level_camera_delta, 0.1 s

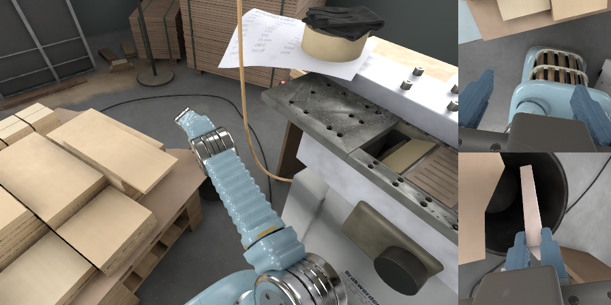R -106 756 783, 19 88 43, 23 -47 85, 17. L -422 266 177, 0 100 0, 83 0 56, 94. Camera 870, 0 73 69, 100 0 0

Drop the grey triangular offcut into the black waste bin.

R516532518501496499483 L500500500
